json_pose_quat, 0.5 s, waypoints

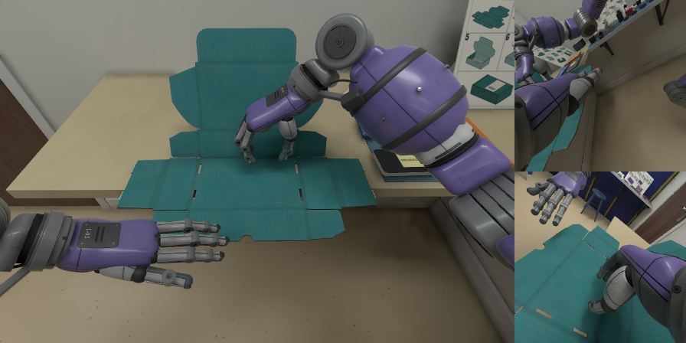R 556 -20 813, 0 0 -100, -2 100 0, 45, tips 15 17 124, 21 76 125, 4 78 125, -12 78 122. L 350 143 763, 5 -20 -98, -23 95 -21, 29, tips 55 -104 74, 26 -143 97, 4 -153 102, -18 -144 97. Base. Head 0 47. Camera 208 0 1142, 68 0 -73, 0 -100 0
{"right": {"position": [0.556, -0.020, 0.813], "rotation": [0.000, 0.012, -1.000, 0.001], "gripper": 0.045, "thumb": [0.015, 0.017, 0.124], "index": [0.021, 0.076, 0.125], "middle": [0.004, 0.078, 0.125], "ring": [-0.012, 0.078, 0.122]}, "left": {"position": [0.350, 0.143, 0.763], "rotation": [0.011, -0.120, 0.987, -0.104], "gripper": 0.029, "thumb": [0.055, -0.104, 0.074], "index": [0.026, -0.143, 0.097], "middle": [0.004, -0.153, 0.102], "ring": [-0.018, -0.144, 0.097]}, "base": [0.000, 0.000, 0.000], "head": [-0.003, 0.821]}

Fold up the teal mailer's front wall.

{"right": {"position": [0.555, -0.021, 0.811], "rotation": [-0.001, 0.012, -1.000, 0.000], "gripper": 0.046, "thumb": [0.015, 0.016, 0.124], "index": [0.021, 0.078, 0.125], "middle": [0.004, 0.077, 0.125]}, "left": {"thumb": [0.056, -0.104, 0.075]}}
